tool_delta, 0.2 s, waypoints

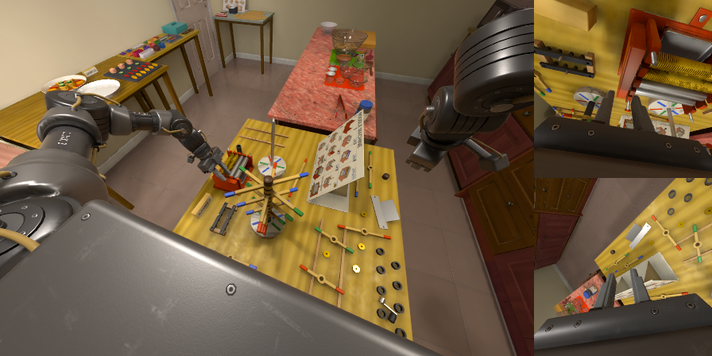R 392 339 304, 42 86 28, -60 49 -63, 26. L -186 636 479, 48 86 -17, 33 0 94, 30. Base. Head 22 54. Camera 758, 0 81 59, 100 0 0

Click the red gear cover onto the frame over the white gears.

R500500500500499500500 L505500508500475500500 B500500500
